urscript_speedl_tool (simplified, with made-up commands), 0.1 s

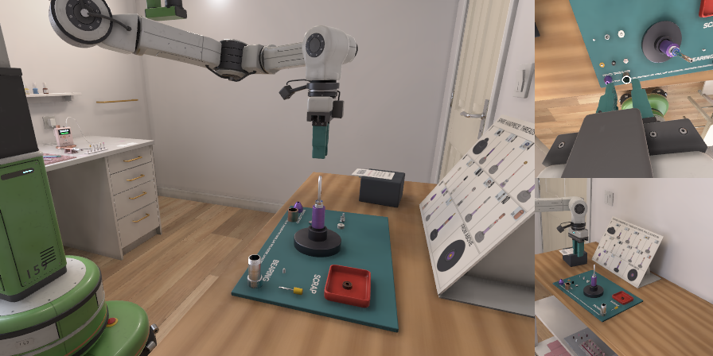R 120 151 693, 0 100 -1, -31 0 -95, 25. Base. Camera 340, 0 29 96, 100 0 0

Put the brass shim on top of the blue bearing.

speedl(in_tool([-0.026, -0.142, 0.181, 0.00, 0.00, 0.00]), a=5)
rq_move(187)
set_base([0.000, 0.000, 0.00])
